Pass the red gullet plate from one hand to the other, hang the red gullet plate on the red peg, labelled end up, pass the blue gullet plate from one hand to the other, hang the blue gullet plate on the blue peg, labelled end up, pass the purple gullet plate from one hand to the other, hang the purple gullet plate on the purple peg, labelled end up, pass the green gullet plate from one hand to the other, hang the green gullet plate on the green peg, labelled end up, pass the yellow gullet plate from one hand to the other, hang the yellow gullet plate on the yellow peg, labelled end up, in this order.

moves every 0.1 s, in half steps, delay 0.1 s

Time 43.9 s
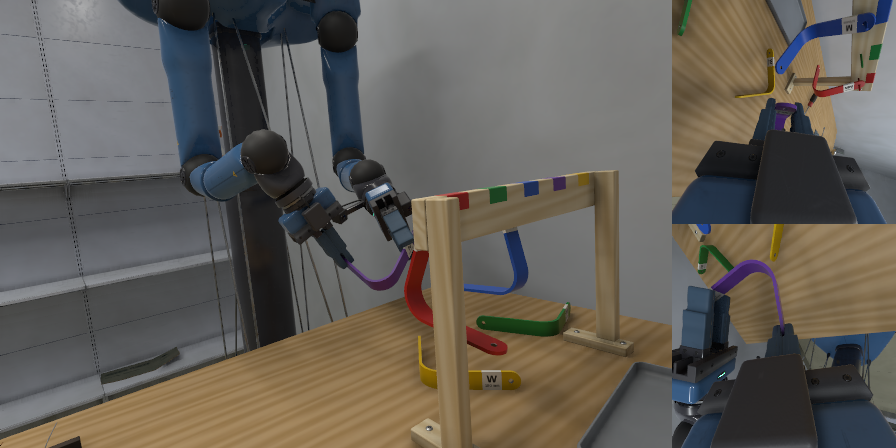C507 R498537421549586514419551473003e423491478 L525532412519553417469423444025e509491540

hold
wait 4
R500500500500500500525
hold
hold
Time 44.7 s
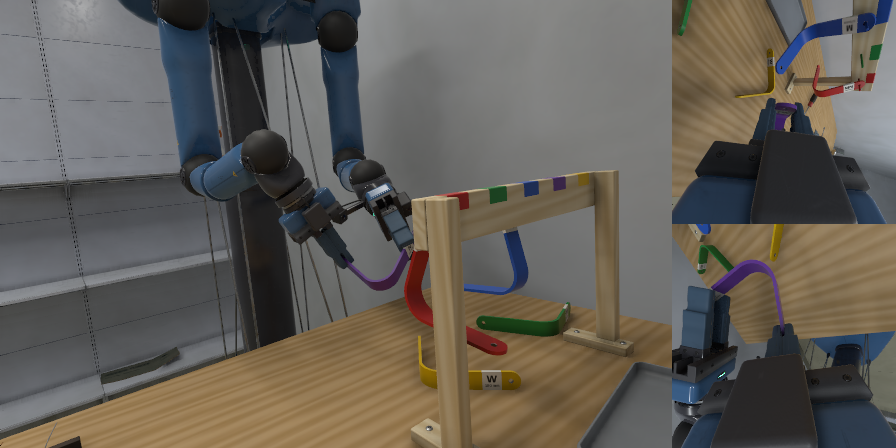C507 R498537421549586515419551473003e423491477 L525532412519553417470423444025e509491540

hold
hold
hold
R496492500 L500504504502500499500
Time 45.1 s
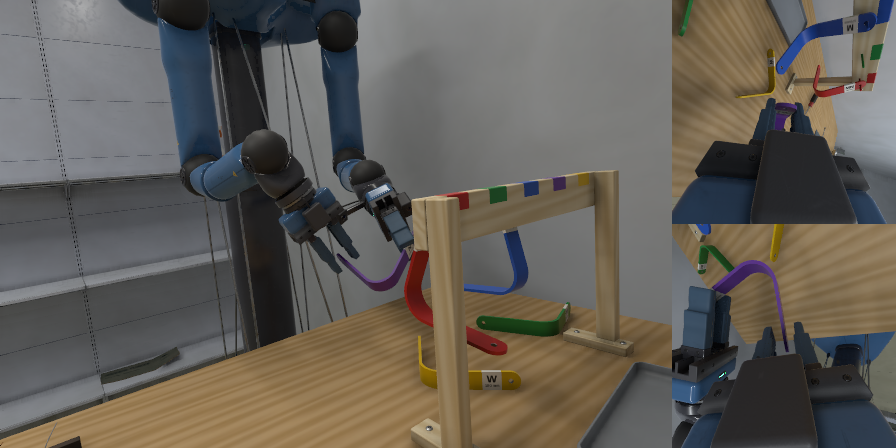C507 R498537421549586514419551473028e423491477 L525532412519553418469423443025e509491540

R490482498 L501516515504502495500
R484470495 L505524522507504492500
R478462493 L513520525511506487500
R477460494 L522510520514508484500
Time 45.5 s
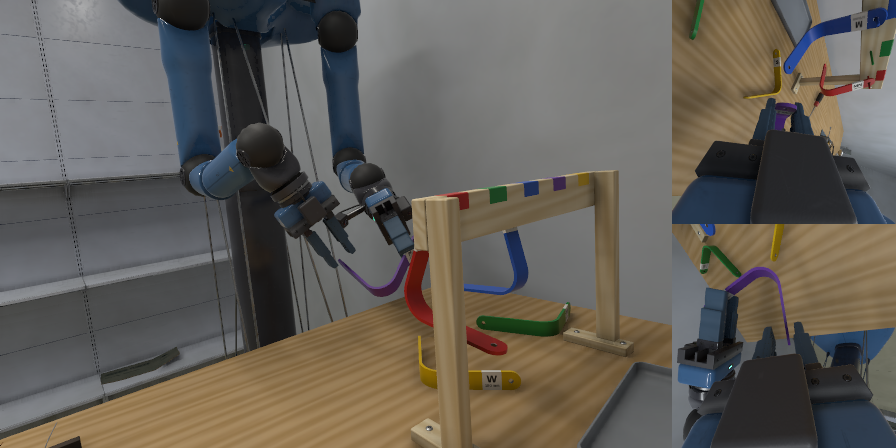C507 R496533420550586514419552473028e423491478 L526536415520555419466427441025e508491542

R477464494 L530500514518510482500
R482470496 L536490504521510480500
R486476496 L539476493521510480500
R492484497 L544466484523512479500
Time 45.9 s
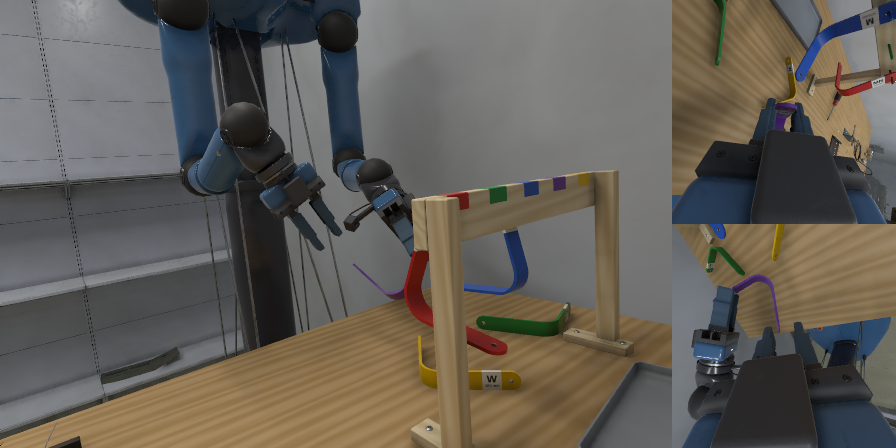C507 R492525419550586514419552473028e423491478 L532536418522563425451441436025e509491541

R496492497 L544462477523512479500
R497496499 L543458471521512480500
L541456467522514482500
L542458464524514481500
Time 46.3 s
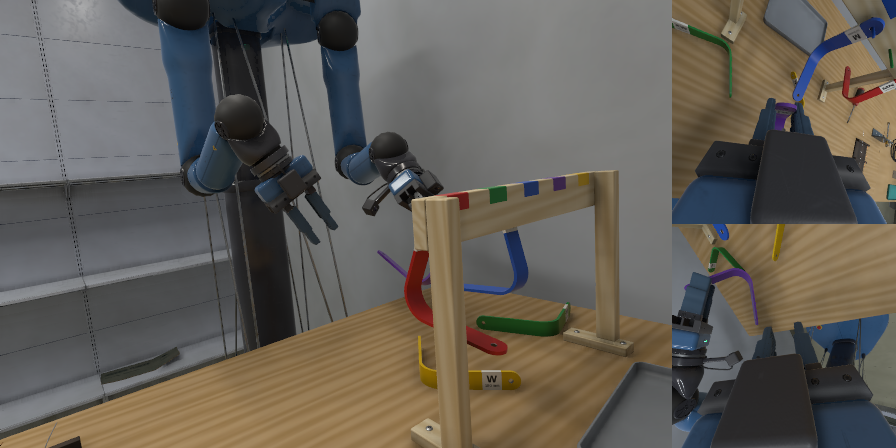C507 R490523419549586514419551473028e423491478 L541528413527571434437461433025e511490530

L541460462524514481500
L542468460523514483500
L543476457523514483500
L539484457519514485500
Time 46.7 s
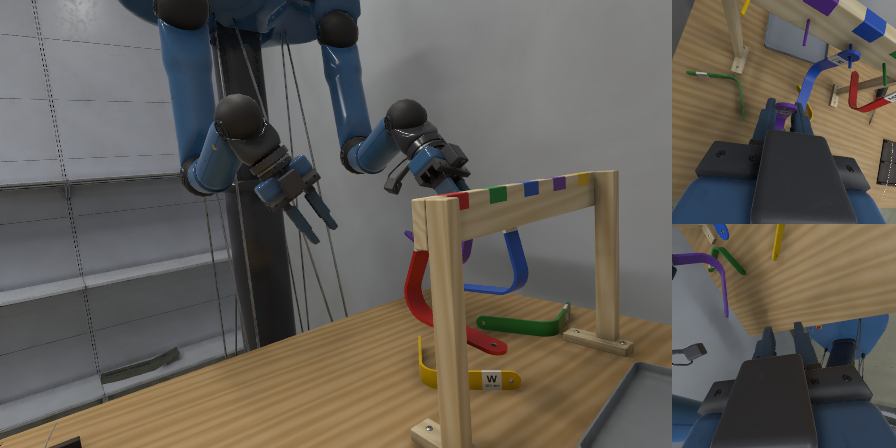C507 R490523419549586514419551473028e423491478 L552520403531578446424486436025e516485510

L532490463517510489500
L524494472511508492500
L518496479506506495500
L511498487505502497500
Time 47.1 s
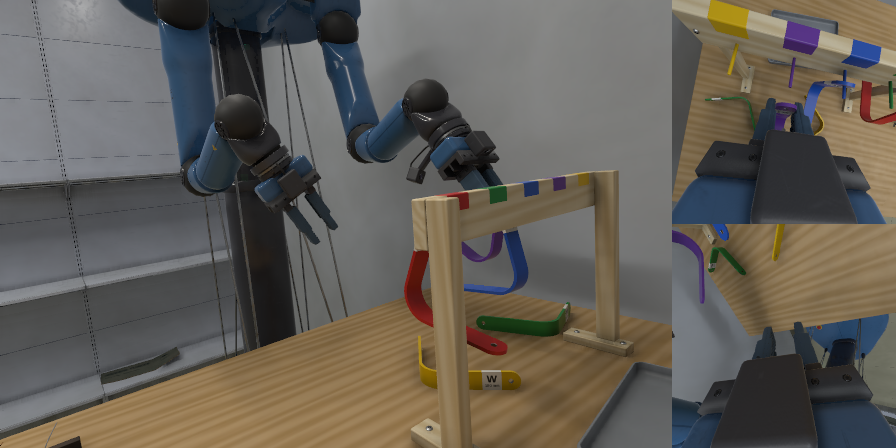C507 R490523419549586514419551473028e423491478 L558518396533581452419499441025e519480501

L505498493
L503498496
hold
hold
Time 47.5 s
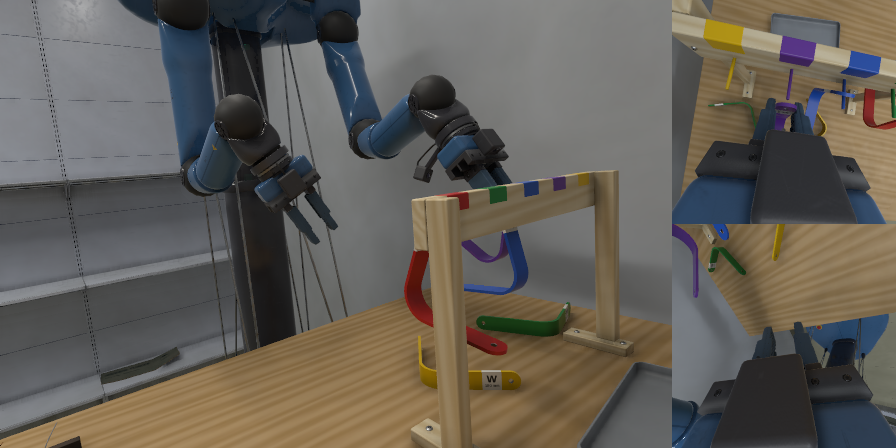C507 R490523419549586514419551473028e423491478 L560518394534582454419501442025e520478498

L498500501
hold
L499500498
L503502494498502501500
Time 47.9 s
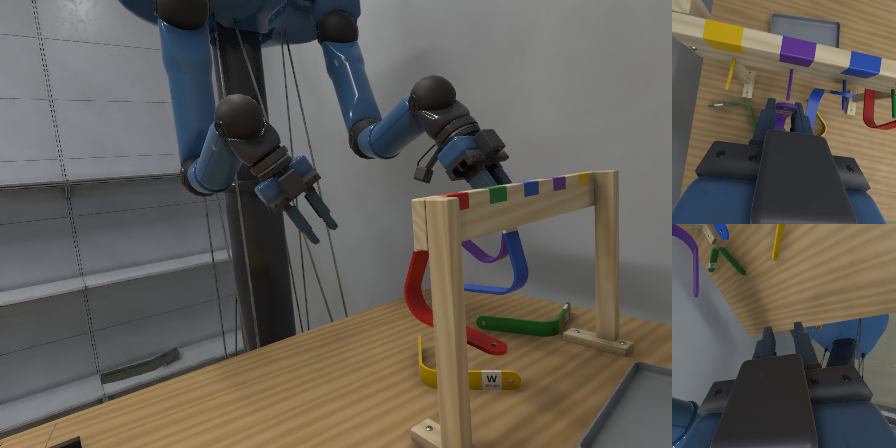C507 R490523419549586514419551473028e423491478 L560519394534582454419501442025e520478498

L506502490
L506500490
L507500487498500501500
L510502484496500497500
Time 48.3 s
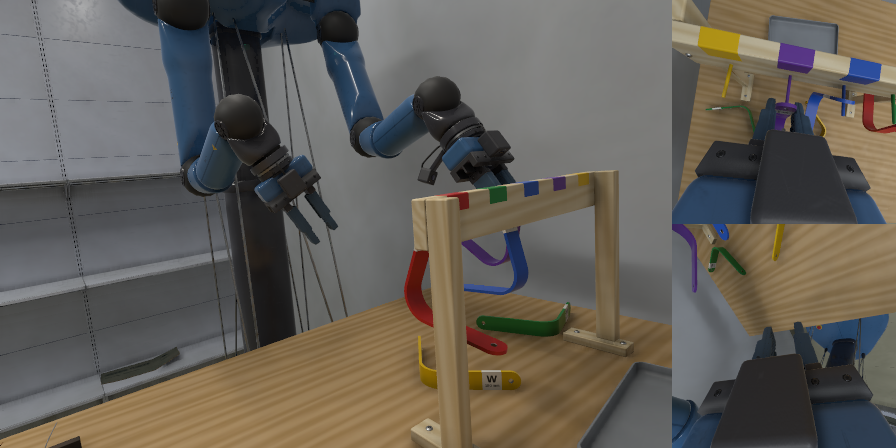C507 R490523419549586514419551473028e423491478 L561519392533581453418500443025e521477497

L511502483492500493500
L511500483485500490500
L510500488486500491500
L504500495
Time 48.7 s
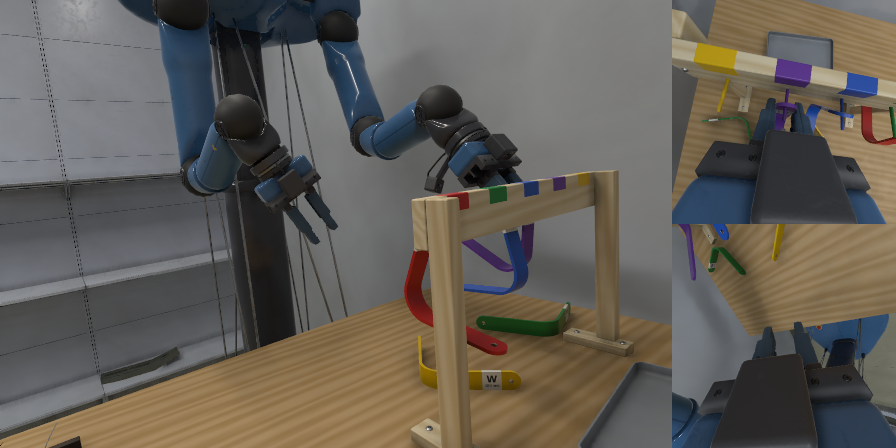C507 R490523419549586514419551473028e423491478 L564520388538575446418500443025e521477496

hold
L500498500500500500500
hold
R500500500500500500505 L500498500500500500523
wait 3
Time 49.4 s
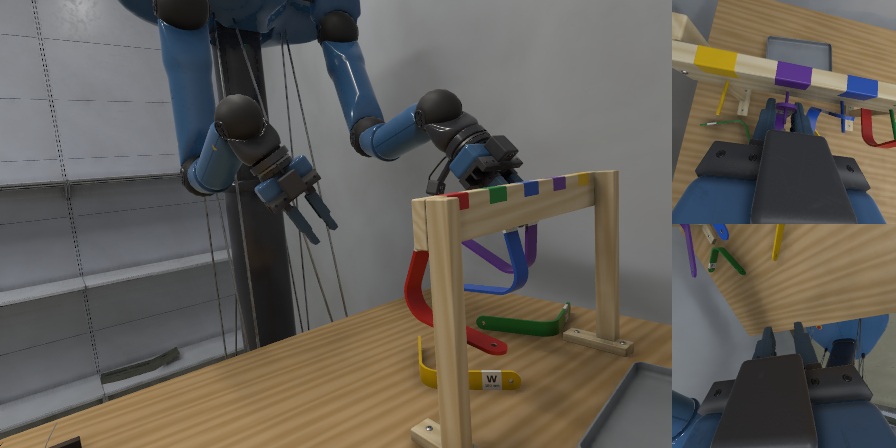C507 R490523419549586514419551473028e423491478 L565520387538574445418500443025e521477497

hold
hold
hold
hold
L498500501
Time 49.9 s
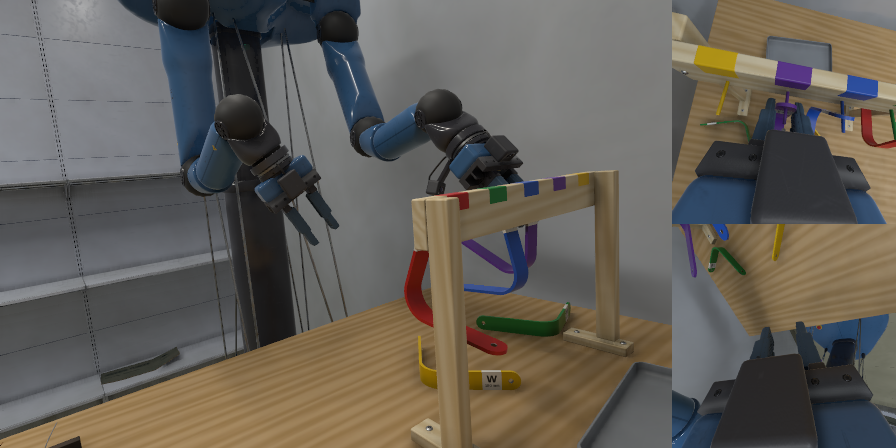C507 R490523419549586514419551473033e423491478 L565520387538574445418500443032e521477497

hold
R510504502497498499500 L493498508
R527510504490496498500 L485492524498500501500
R542516507486492498500 L480488540496498505500
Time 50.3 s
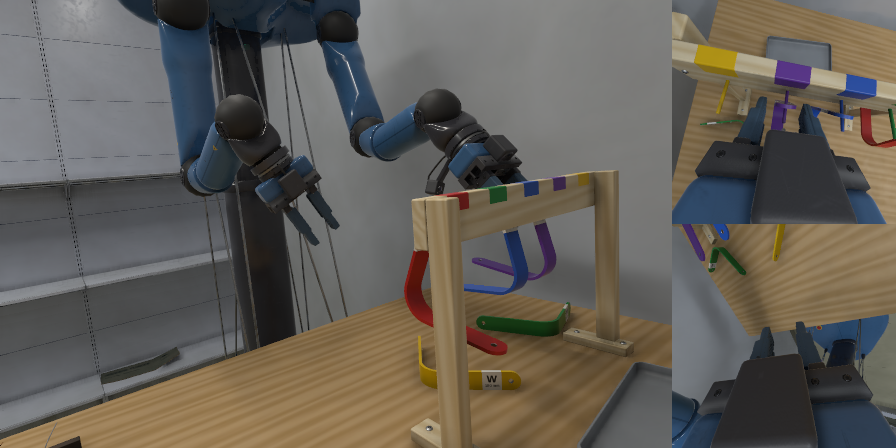C507 R492524419550586513419551471033e423491478 L563519388538574445418500443048e520479499

R552522509482488500500 L478486552494498510500
R564526509478486500500 L479486563492496515500
R575532510474484498500 L484486574490496519500
R581534512472482499500 L493488581489496522500
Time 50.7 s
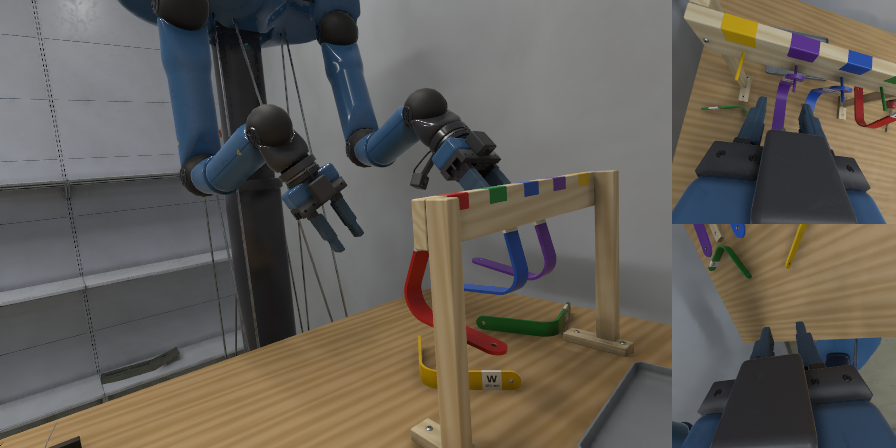C507 R503529420549587506422547459033e424491477 L559517399534574442420491441048e518484509

R583534511471482501500 L499490584486494525500
R583534511471482501500 L506494585485492528500
R581536512471482501500 L512494587488494529500
R580536510471482501500 L514494578489494526500
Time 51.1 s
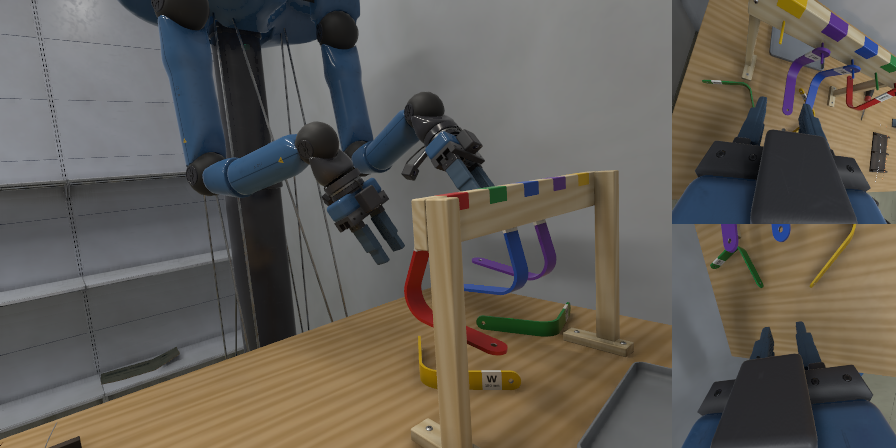C507 R523538423548588493430533437033e431491472 L559514419521573436427468440048e515490530

R581538507471482501500 L513496563491496521500
R577542505472482503500 L510498549493496517500
R572548503473482505500 L507498535495498512500
R561548500475484504500 L507498521497498506500
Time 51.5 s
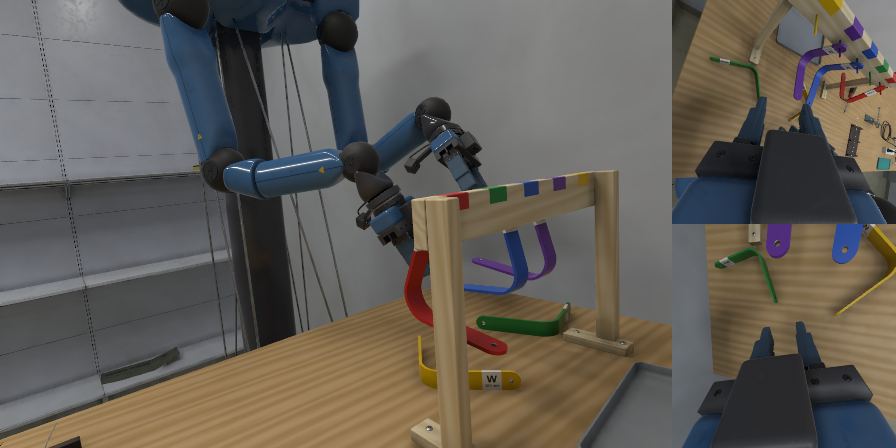C507 R540547424547586481439517423033e442489469 L561513433512572431435454440048e512491538

R546542498480488504500 L504500512498498505500
R532534497484490504500 L500500504
R522526495488492502500
R513518495492496502500
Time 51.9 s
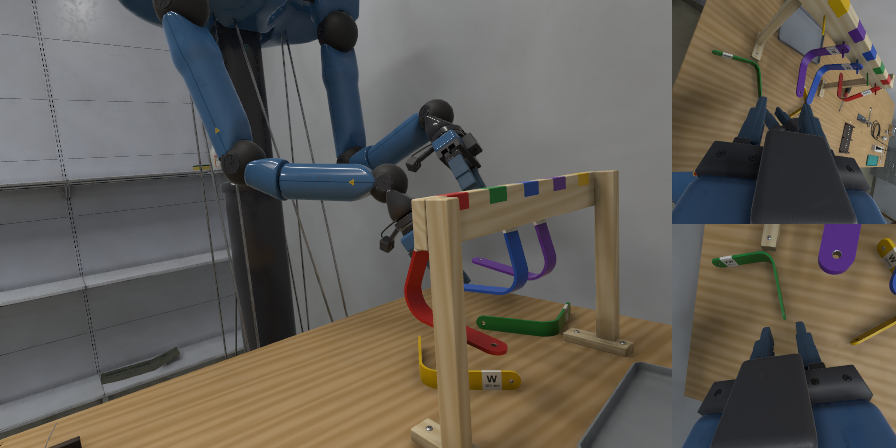C507 R549555424546585474445504416033e450487467 L562513435510571430437451440048e511491539

R504510498496498500500
R502502499
hold
R500500500
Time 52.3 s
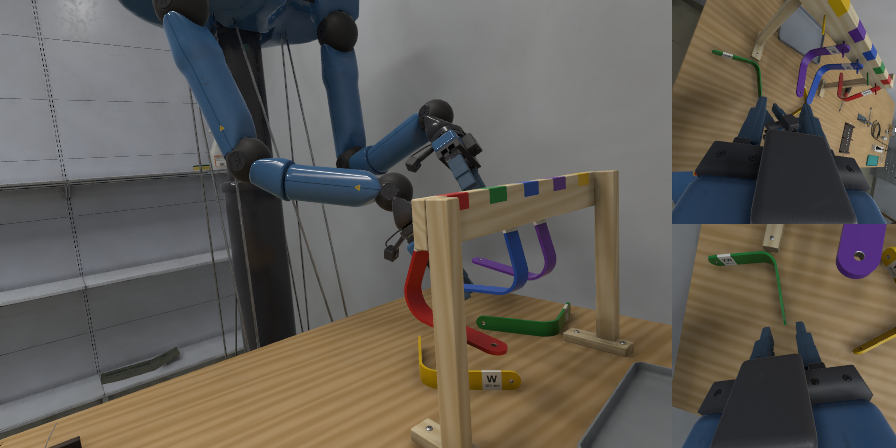C507 R551558423547584471447500415033e452486467 L562513435510571430437451440048e511491539

hold
hold
R511530494501502502500
R522556486501504502500
R524552485
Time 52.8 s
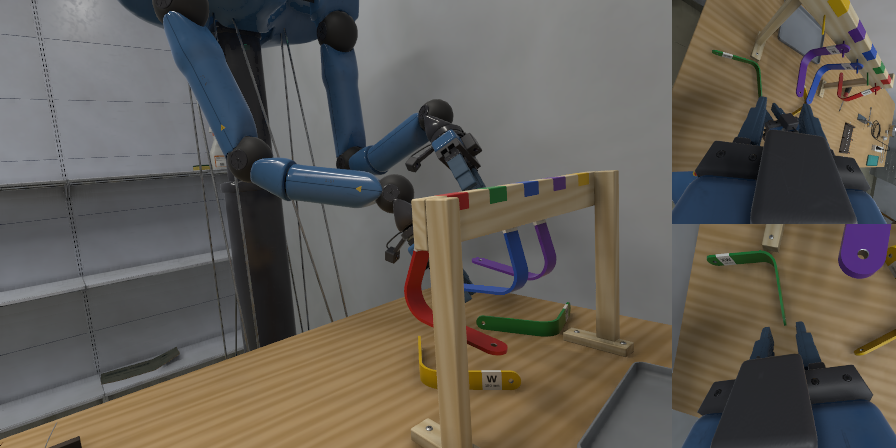C507 R552561423546584471447500415033e454485466 L562513435511571430437451440048e511491539

R519536488
R508518494
hold
hold
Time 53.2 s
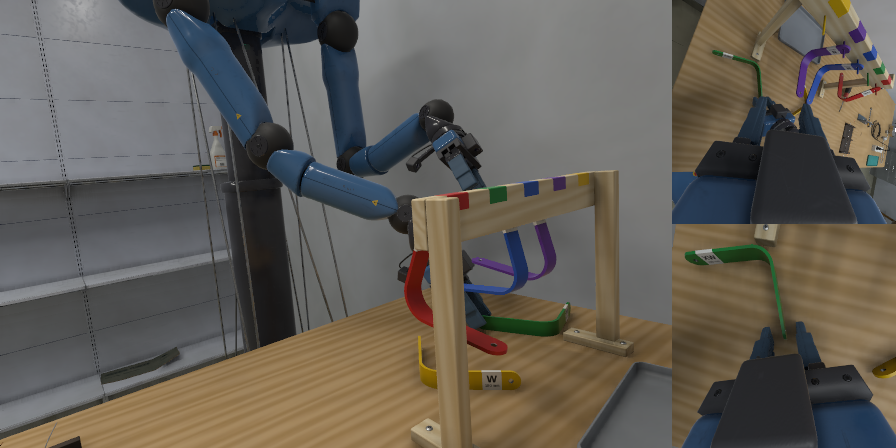C507 R556569420546584471446500416033e464480462 L562513435510571431437451440048e511491539

hold
hold
hold
R502500499500500500466
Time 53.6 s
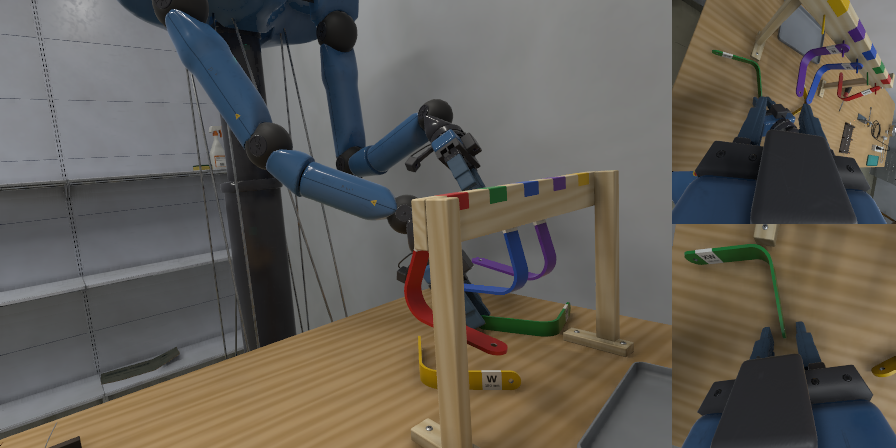C507 R556569420546584471446500416033e464480462 L562513435511571430437451440048e511491539

hold
hold
hold
hold
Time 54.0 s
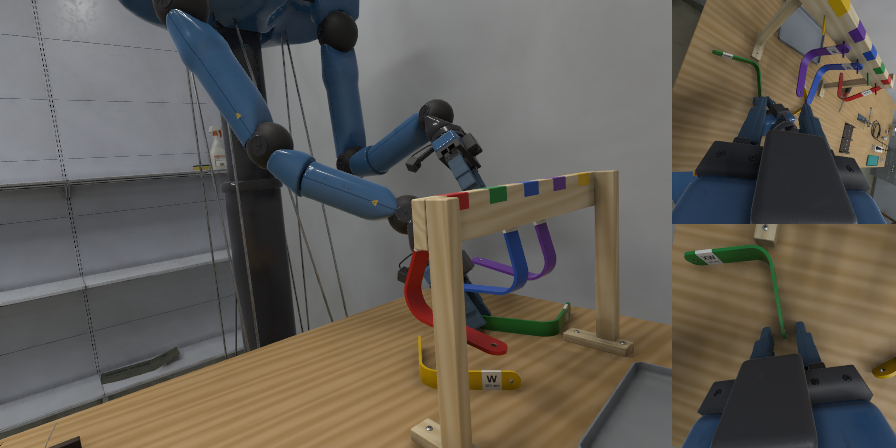C507 R556569420546584471446500416033e465480462 L562513435510571430437451440048e511491539

hold
hold
hold
hold
hold
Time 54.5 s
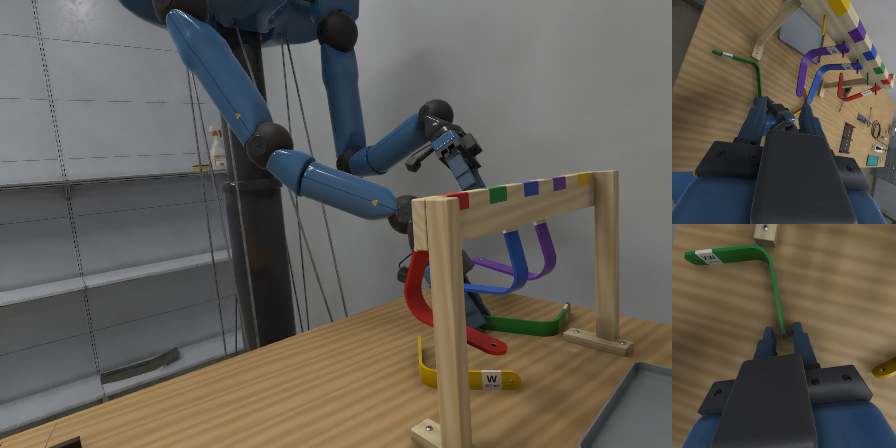C507 R556569420546584471446500416019e464480462 L562513435510571430437451440048e511491539

hold
hold
hold
hold
R494486510502500499500 L495504507497496504500
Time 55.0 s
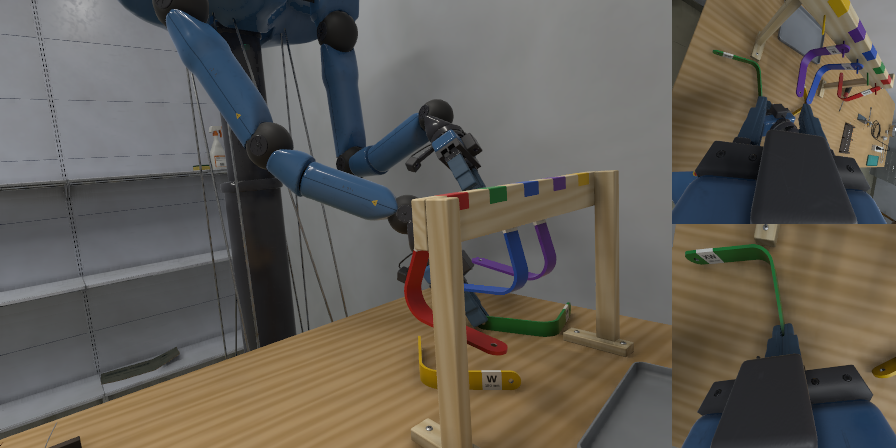C507 R556569420546584471446500416003e464480462 L562513435511571430437451440048e511491539

R486474521506500499500 L490510516493490508500
R475474534513498495500 L487514523489488510500
R461478543517498493500 L484516526486486512500
R449474540521498493500 L482520530486482516500
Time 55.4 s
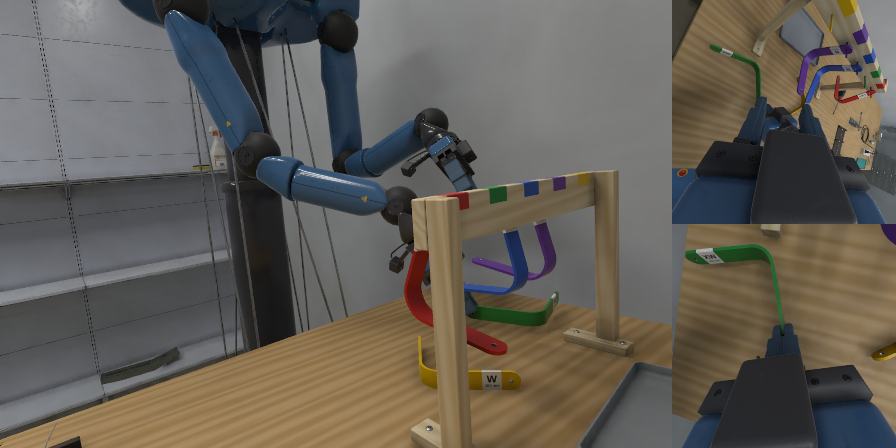C507 R552565426547586478447507416003e457484465 L560516438511568427444444439048e508491544

R441466533527498491500 L479522534485480519500
R433460526531498490500 L479526534483480520500
R427456520531498490500 L480528531482480521500
R428448513531498490500 L483528523482482521500
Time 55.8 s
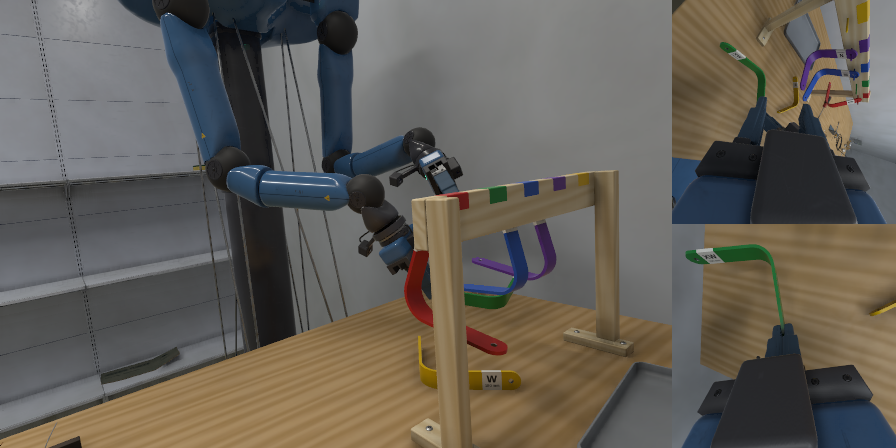C507 R538557433552585496449527418003e440489469 L556521445513560421463429440048e501490554

R428442509529498491500 L485528515483482520500
R438446503526498493500 L490524507484484517500
R451456501520498494500 L493520504487488514500
R464468501512500498500 L497514499491492509500
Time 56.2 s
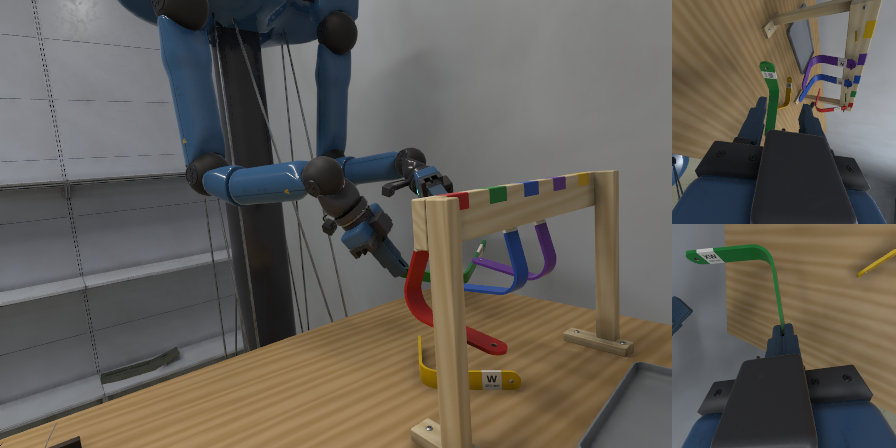C507 R523546435556581515453546425003e427491474 L553527448515552416482418446048e495489560

R476478501508500498500 L498512496495496507500
R487486500 L500506496497498506500
R494492501 L501502497
hold
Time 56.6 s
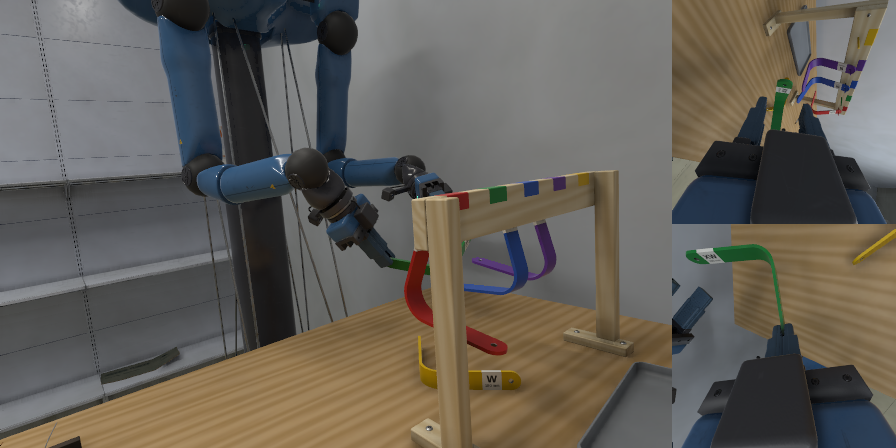C507 R518541435557580519453551427003e424491476 L553529448515550415488415449048e495489560

hold
hold
L509516470498498501500
L517534442
L515534442501500502500
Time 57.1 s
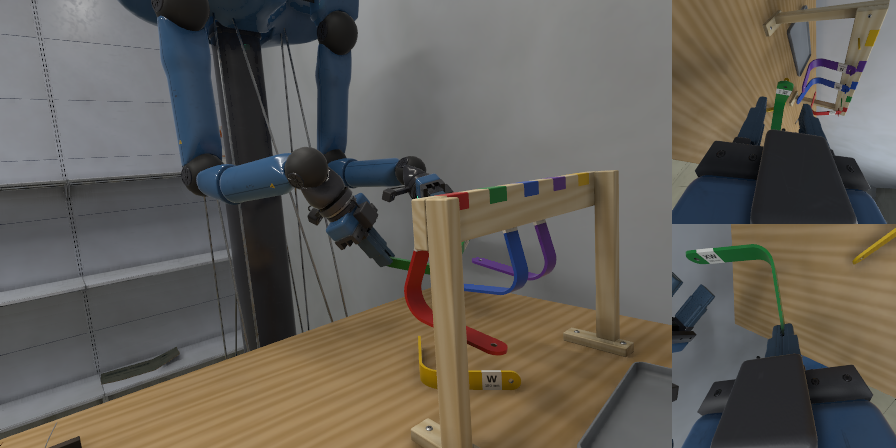C507 R518541436557580519453550427003e424491476 L553530445516549414488415449048e497489559

R501500497 L509524461
R499498498501500497500 L503510480500500500500
hold
hold
